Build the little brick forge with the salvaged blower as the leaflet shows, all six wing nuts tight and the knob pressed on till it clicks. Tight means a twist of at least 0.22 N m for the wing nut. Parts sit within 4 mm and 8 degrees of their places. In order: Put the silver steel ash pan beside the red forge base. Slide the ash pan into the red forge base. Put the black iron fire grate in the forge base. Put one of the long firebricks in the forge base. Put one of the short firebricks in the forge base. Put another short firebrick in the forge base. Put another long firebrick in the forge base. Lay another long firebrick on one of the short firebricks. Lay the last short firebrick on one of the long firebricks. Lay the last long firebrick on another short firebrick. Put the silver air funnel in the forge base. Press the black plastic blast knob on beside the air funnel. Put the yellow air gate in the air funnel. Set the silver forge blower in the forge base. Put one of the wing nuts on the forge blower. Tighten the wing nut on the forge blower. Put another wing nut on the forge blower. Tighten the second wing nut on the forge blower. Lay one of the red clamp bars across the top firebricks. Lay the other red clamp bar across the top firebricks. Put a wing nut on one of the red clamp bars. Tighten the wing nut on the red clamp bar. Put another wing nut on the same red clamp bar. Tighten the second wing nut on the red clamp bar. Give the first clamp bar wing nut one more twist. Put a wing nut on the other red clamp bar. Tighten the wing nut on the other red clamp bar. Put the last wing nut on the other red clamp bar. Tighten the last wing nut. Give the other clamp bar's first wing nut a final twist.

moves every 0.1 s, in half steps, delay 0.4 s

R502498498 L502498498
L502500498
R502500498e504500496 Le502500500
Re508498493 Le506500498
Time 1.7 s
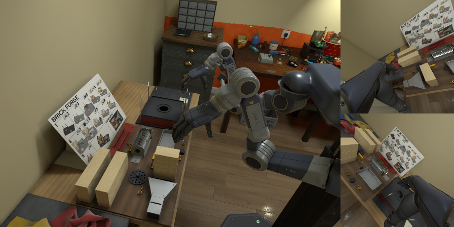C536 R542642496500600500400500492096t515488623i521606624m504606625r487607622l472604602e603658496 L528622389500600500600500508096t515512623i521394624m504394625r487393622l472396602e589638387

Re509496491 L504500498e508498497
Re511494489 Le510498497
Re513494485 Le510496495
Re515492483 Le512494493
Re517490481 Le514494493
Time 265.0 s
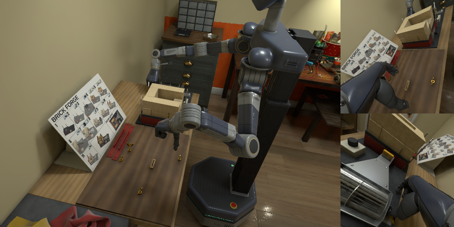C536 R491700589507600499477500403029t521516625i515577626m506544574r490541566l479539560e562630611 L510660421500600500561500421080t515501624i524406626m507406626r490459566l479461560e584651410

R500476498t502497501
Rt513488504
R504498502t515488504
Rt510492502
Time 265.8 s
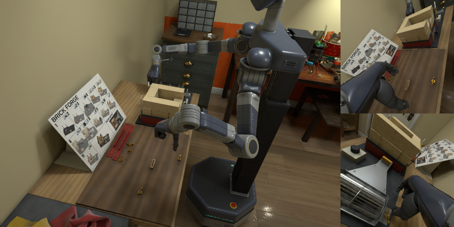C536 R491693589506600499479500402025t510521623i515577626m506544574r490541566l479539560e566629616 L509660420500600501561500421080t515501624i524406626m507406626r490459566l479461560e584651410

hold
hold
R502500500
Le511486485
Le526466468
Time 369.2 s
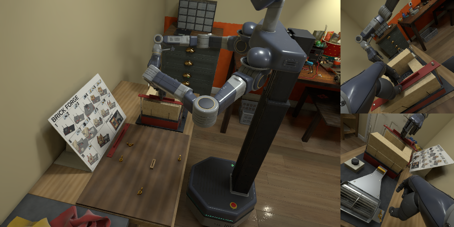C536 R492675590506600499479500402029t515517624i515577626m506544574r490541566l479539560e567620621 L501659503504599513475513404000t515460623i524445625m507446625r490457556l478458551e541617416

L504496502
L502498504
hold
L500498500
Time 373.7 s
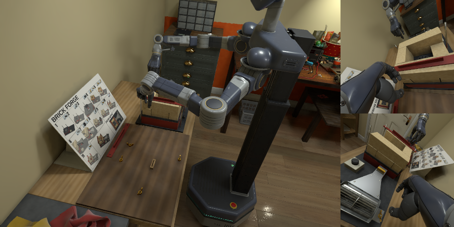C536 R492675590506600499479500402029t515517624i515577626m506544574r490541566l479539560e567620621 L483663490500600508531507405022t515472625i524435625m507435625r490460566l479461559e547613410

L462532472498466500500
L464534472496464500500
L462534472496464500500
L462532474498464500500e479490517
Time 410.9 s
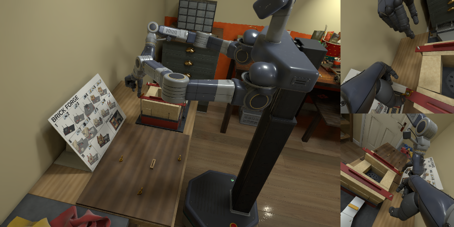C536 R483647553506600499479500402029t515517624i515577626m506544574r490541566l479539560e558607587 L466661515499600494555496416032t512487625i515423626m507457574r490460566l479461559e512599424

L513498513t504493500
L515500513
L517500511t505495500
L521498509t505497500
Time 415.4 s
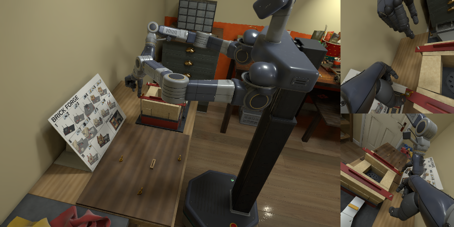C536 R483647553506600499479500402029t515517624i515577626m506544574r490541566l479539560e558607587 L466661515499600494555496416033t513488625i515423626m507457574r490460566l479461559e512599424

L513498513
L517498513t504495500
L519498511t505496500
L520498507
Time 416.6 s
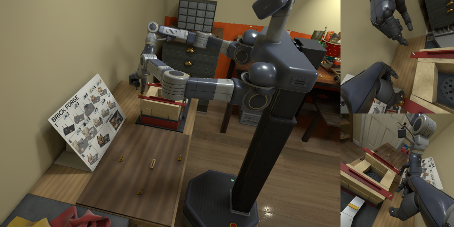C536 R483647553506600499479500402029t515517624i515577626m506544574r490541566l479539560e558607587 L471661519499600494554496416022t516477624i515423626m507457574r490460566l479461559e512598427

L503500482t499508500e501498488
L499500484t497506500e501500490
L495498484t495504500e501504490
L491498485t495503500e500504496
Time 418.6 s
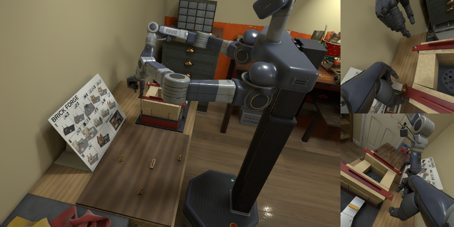C536 R483647553506600499479500402029t515517624i515577626m506544574r490541566l479539560e558607587 L469661512499600494555496416030t513485624i515423626m507457574r490460566l479461559e513598421

L513482491
L510466493t501497499
L506458496t501501500
L504470498t501503501
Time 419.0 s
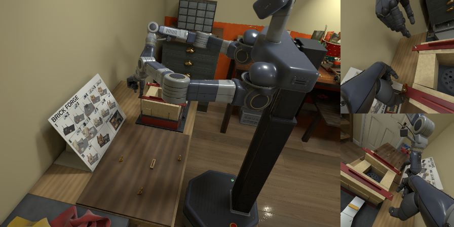C536 R483647553506600499479500402029t515517624i515577626m506544574r490541566l479539560e558607587 L469661512499600494555496416029t513484625i515423626m507457574r490460566l479461559e513598421

hold
hold
hold
L498494474500494500500t500491500i500509500e503490486
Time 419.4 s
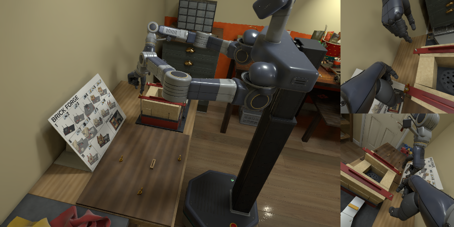C536 R483647553506600499479500402029t515517624i515577626m506544574r490541566l479539560e558607587 L470654511499600495555496416026t514481624i515423626m507457574r490460566l479461559e513594419

L495492448502488500500t500487500i500513500e508486463
L491512426502482500500t500494500i500507500e512496445
L488536411502476500500t502487497i502513497m500500499r500500499l500500499e516510435
L486548405502474500500t500497500i500503500m500500501r499500500l500500501e518510437
L488550405502476500500t501488497i501513497m499500500r500500499l500500499e522512436
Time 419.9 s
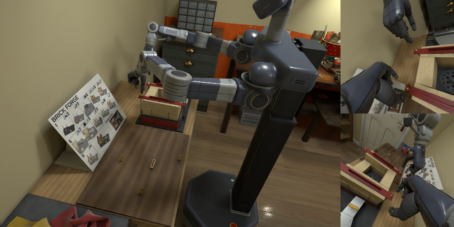C536 R483647553506600498479500402029t515517624i515577626m506544574r490541566l479539560e558607587 L470653510499600494556496417026t515481625i515425626m507457574r490460566l479461559e514593418

L488550405502476502500t502476490i504525489m500500497r500500497l500499498e522516442
L488550405502474502500t500502501i500497501m500499500r500500501l500500501e523516448
L488548405502474500500m500500501r500500501l500500501e525518450
L488548405502476500500r500500502e527520452
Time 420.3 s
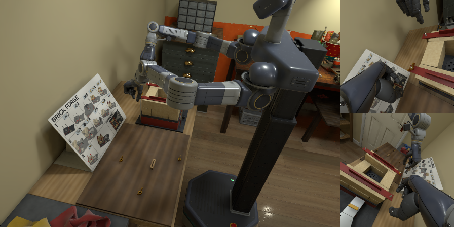C536 R483647553506600499479500402029t515517624i515577626m506544574r490541566l479539560e558607587 L467659492500600496569497428005t516468623i516439624m507457573r490460566l479461559e517593404

L488548405500476500500
L488550405500474500500t500502500i499499500
L486548405502474502500e528528462
L488548407502476502500e524524468
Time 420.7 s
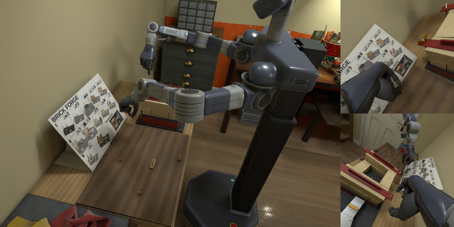C536 R483647553506600499479500402029t515517624i515577626m506544574r490541566l479539560e558607587 L464671470500600498582499442001t515465623i517441625m506456573r490460566l479461559e523596391

L488548407500476500500
L488546411500476500500
L489538423502480502500
L494530442502484502500e513522489
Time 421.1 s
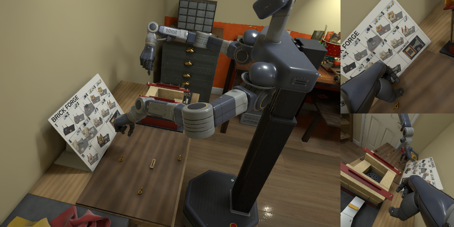C536 R483647553506600499479500402029t515517624i515577626m506544574r490541566l479539560e558607587 L461682449500600499591499459007t515469624i515437626m506457574r490460566l478461559e530601381

L498516470
L501502492498498500500
L502498500
hold
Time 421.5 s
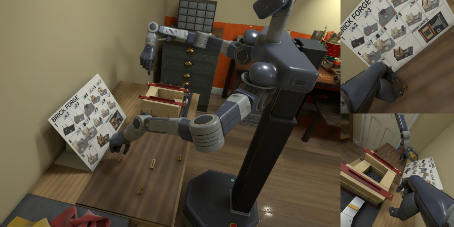C536 R483647553506600499479500402029t515517624i515577626m506544574r490541566l479539560e558607587 L458692430500600500597500475008t515470624i515437626m506457574r490460566l478461559e536608375

L502500502
L500512506
L501524510500498500500
L503528508
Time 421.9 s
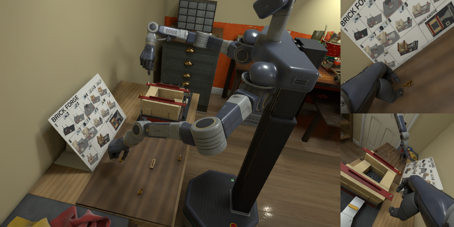C536 R483647553506600499479500402029t515517624i515577626m506544574r490541566l479539560e558607587 L457694426500600500598500479008t515470624i515437626m506457574r490460566l478461559e537608374

L502524502
L502514500
hold
hold
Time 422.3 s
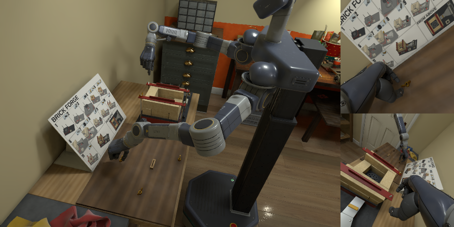C536 R483647553506600499479500402029t515517624i515577626m506544574r490541566l479539560e558607587 L457697427500600500598500480008t515470624i515437626m506457574r490460566l478461559e536611375

hold
hold
L502498502
hold
hold
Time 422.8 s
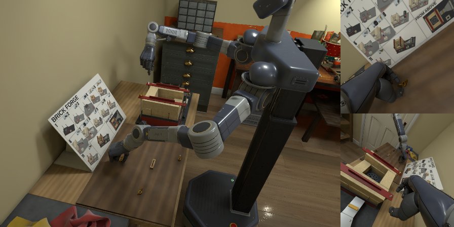C536 R483647553506600499479500402029t515517624i515577626m506544574r490541566l479539560e558607587 L457701427500600500598500480008t515470624i515437626m506457574r490460566l478461559e536614376

hold
Lt500495500i501505500
hold
Lt500495500i501506500
Lt500496500i501506500
Lt499496500i500505500
Lt499496500i500506500
Lt500496500
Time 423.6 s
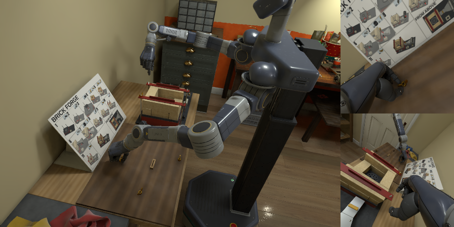C536 R483647553506600499479500402029t515517624i515577626m506544574r490541566l479539560e558607587 L457701428500600500598500480002t515466624i516441626m506457574r490460566l478461559e536614376

Lt501498499
Lt501494498i501506498m500500498r500500498l500500499
Lm500500497r500500497l501500497
Lt500493498i501507498m500500497
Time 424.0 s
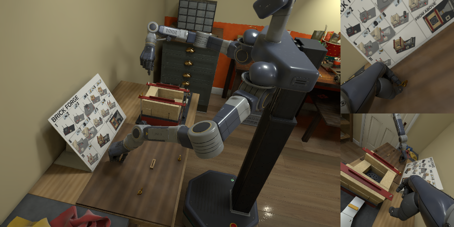C536 R483647553506600499479500402029t515517624i515577626m506544574r490541566l479539560e558607587 L457701428500600500598500480000t515462625i516446626m506457574r490460566l478461559e536614376

Lt501493498m500500497r500500497
Lm500500497r500500497l500500498
Lm500500497
hold
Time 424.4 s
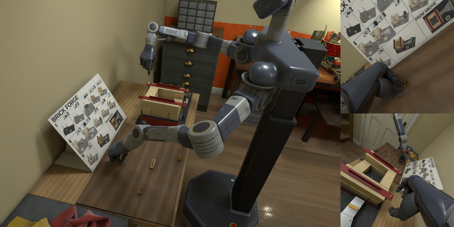C536 R483647553506600499479500402029t515517624i515577626m506544574r490541566l479539560e558607587 L457701428500600500598500480000t515462624i516447626m506457572r490460564l479461557e536614376

L509486507500504500500m500499498r500499498l500499498
L519462517500512500500e498468496
L530450528500522500500e501456492
L543456541500530500500e500460496
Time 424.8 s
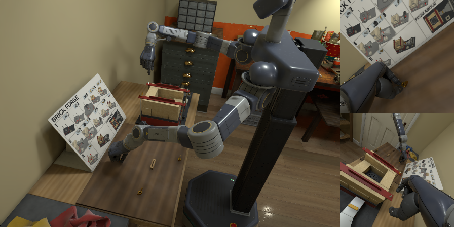C536 R483647553506600499479500402029t515517624i515577626m506544574r490541566l479539560e558607587 L457701428500600500598500480000t515462624i516448626m506457568r490460561l479461555e536614376

L549464549500534500500e500464498
L551468551500536500500
L551468551500538500500
L551470549500536500500
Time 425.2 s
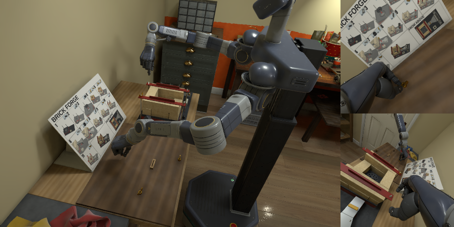C536 R483647553506600499479500402029t515517624i515577626m506544574r490541566l479539560e558607587 L461693432500600500595500468000t515462624i516448626m506456567r490459559l478460553e537608374

L551468549500536500500
L551468551500536498500e498482502
L550466551500536500500e496486504
L550468551500536500500e494494506
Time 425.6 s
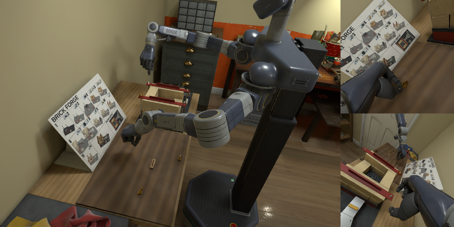C536 R483647553506600499479500402029t515517624i515577626m506544574r490541566l479539560e558607587 L472686443500600500582500443000t515462624i516448626m506456567r490459559l479460553e538601373

L551468551500536498500e494502504
L551468551502538498500e491506509
L551468549502538500500e489506511
L551468549500536500500
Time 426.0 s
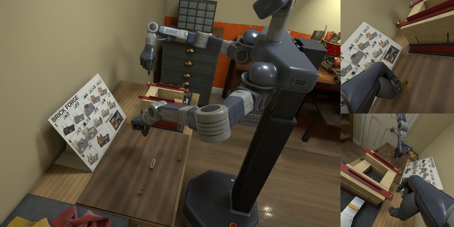C536 R483647553506600499479500402029t515517624i515577626m506544574r490541566l479539560e558607587 L483679454499600499564500423000t515462624i516448626m506456567r490459559l479460553e538596373

L551468551500536500500
L550468551500536500500
L551468549500536498500
L551468549500536498500e474502528
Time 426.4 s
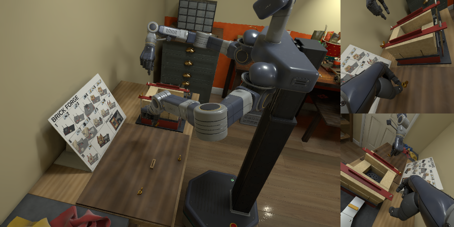C536 R483647553506600499479500402029t515517624i515577626m506544574r490541566l479539560e557607587 L494672465500600500539500408000t515462624i516448626m506456567r490459559l479460553e536596375

L549468549500536500500e472500532
L549468549500536500500e470504536
L551468549500536500500e470504538
L549468549500536500500e469502544
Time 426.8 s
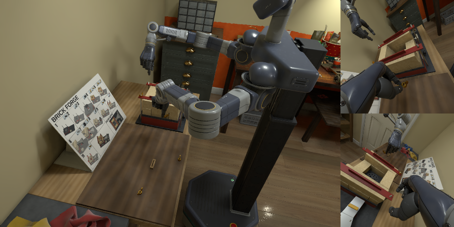C536 R483647553506600499479500402029t515517624i515577626m506544574r490541566l479539560e558607587 L505665477500600500513500401000t515462624i516448626m506456567r490459559l479460553e532597379

L549470549500536498500e467500552
L551468549500536498500
L547478545502532500500
L539498538502526500500
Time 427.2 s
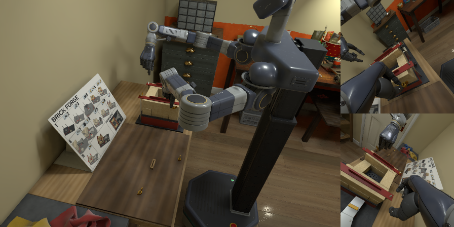C536 R483647553506600499479500402029t515517624i515577626m506544574r490541566l479539560e558607587 L516658488499600499484499401000t515462624i516448626m506456567r490459559l479460553e526597386

L528508524500518500500
hold
hold
hold
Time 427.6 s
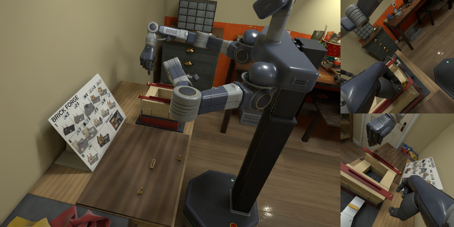C536 R483647553506600499479500402029t515517624i515577626m506544574r490541566l479539560e558607587 L525653498500600500460500408000t515462624i516448626m506456567r490459559l479460553e520597397

hold
hold
hold
hold
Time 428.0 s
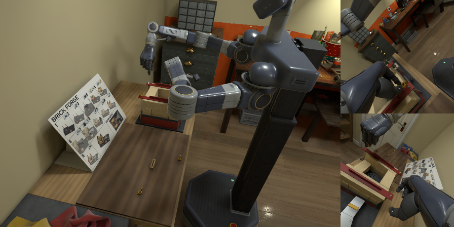C536 R483647553506600499479500402029t515517624i515577626m506544574r490541566l479539560e558607587 L528654500500600500455500411000t515462624i516448626m506456567r490459559l479460553e518599402

L502500498
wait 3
L502500496504500494500
L500500494507500487500
L500504494e503518492
L502506496e500506498
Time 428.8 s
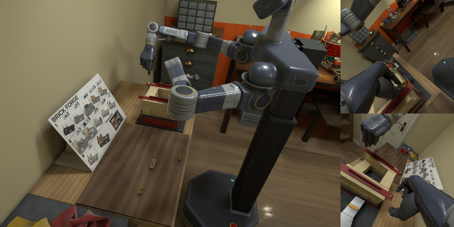C536 R483647553506600499479500402029t515517624i515577626m506544574r490541566l479539560e558607587 L528654500500600500455500411000t515462624i516448626m506456567r490459559l479460553e518599401

L504508498e498504500
L504508500e500506500
L502508500e498506502
L502510500e500506504
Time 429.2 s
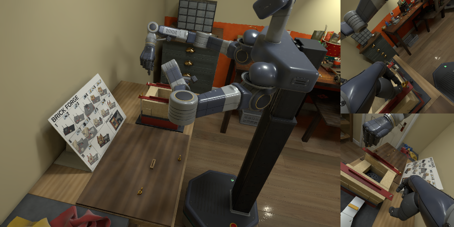C536 R483647553506600499479500402029t515517624i515577626m506544574r490541566l479539560e558607587 L527655499505600503455505411000t515462624i516448626m506456567r490459559l479460553e518602399

L502510498e500510500
L502508498502500500500e500508502
L502508500
L502506500
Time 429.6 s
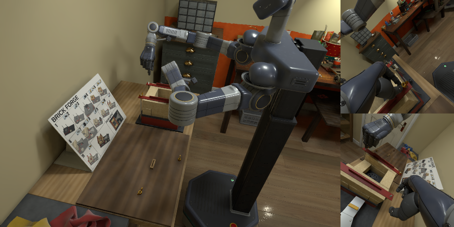C536 R483647553506600499479500402029t515517624i515577626m506544574r490541566l479539560e558607587 L528657500505600503455505411000t515462624i516448626m506456567r490459559l479460553e518603399

hold
L502500498
hold
hold
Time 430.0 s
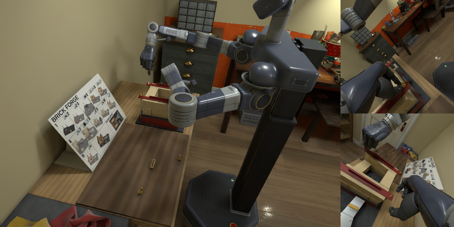C536 R483647553506600499479500402029t515517624i515577626m506544574r490541566l479539560e558607587 L528659500506600504455506411000t515462624i516448626m506456567r490459559l479460553e518604399

Lt501497499i501503499
Lt500499500i500499500
Lt500502500i500498500
Lt500503500i499497500
Lt500504499i499495500
Lt500507500i498487500m500500502r500500502l500500502
Lt500515500i498475499m500501504r500501504l500501504
Lt500518500i499473498m500501505r500501504
Lt500512500i500485499m500501504r500500504l500501504
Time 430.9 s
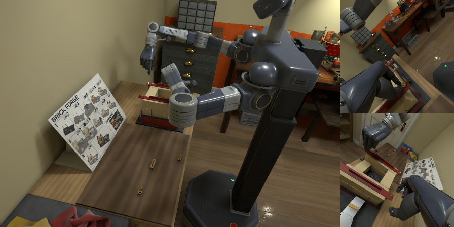C536 R483647553506600499479500402029t515517624i515577626m506544574r490541566l479539560e558607587 L528659500506600504455506411000t515464625i517448626m506456567r490459559l479460553e518605399

Li500496500m500500502r500500502l500500502
Li500502500m500500502r500500502
Ll501500501
Li500501500
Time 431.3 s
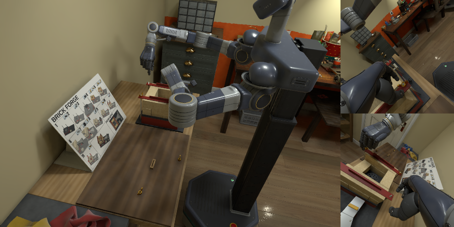C536 R483647553506600499479500402029t515517624i515577626m506544574r490541566l479539560e558607587 L528660499505600504455506411021t515477625i515426625m506457570r490460563l478461557e519605399

Lm500500501
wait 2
L510498501
L516498505
L517498509
L513498511
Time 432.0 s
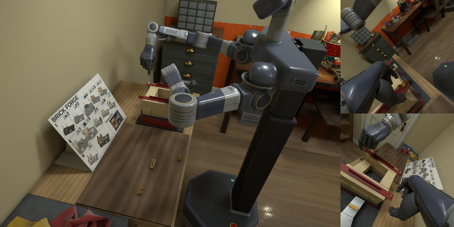C536 R483647553506600499479500402029t515517624i515577626m506544574r490541566l479539560e558607587 L528660500506600504455506411028t515483624i515423625m506457574r490460566l479461559e519605399

L505500512
L497500512
L497500510
L501498510
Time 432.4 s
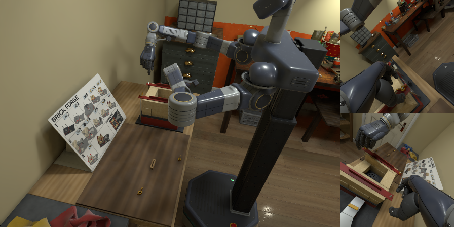C536 R483647553506600499479500402029t515517624i515577626m506544574r490541566l479539560e558607587 L530659501506600504455506411028t515483624i515423625m506457574r490460566l479461559e518604400

L503498510
L503498508
L505498510t500499500
L507500510
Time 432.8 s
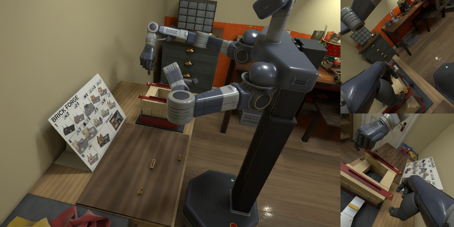C536 R483647553506600499479500402029t515517624i515577626m506544574r490541566l479539560e558607587 L530659504506600504455506411028t515483624i515423625m506457574r490460566l479461559e517605403

L509500511t499496499e495492514
L511500511t499495499e497492514
L515498509t500493499
L518498507t500492500
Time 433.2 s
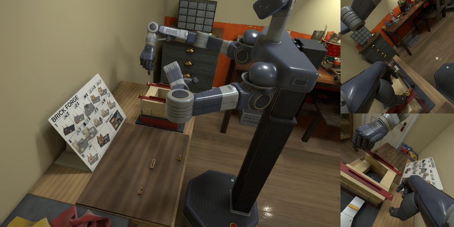C536 R483647553506600499479500402029t515517624i515577626m506544574r490541566l479539560e558607587 L530659506506600504455506411032t515487625i515423625m506457574r490460566l479461559e516605405

L520500503t501492500
L520498501t502492500
L520498497t504493500
L520500493
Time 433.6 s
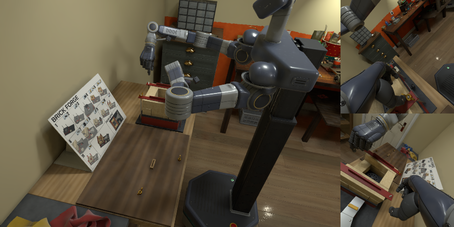C536 R483647553506600499479500402029t515517624i515577626m506544574r490541566l479539560e558607587 L532659508505600504455506411032t514487624i515423625m506457574r490460566l479461559e516603407

L517500489t505496500
L515500487t505498500
L513500483t506500500
L511500481t506502500
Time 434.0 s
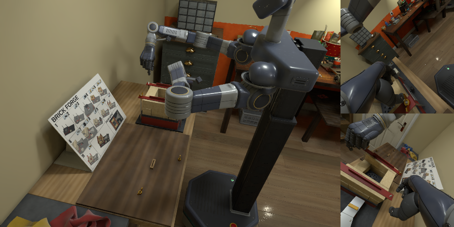C536 R483647553506600499479500402029t515517624i515577626m506544574r490541566l479539560e558607587 L535659508505600504455506411026t512481624i515423625m506457574r490460566l479461559e515603407

L507500482t505504500
L503502482t504505500
L499502482t503506501
L495502482t502507501
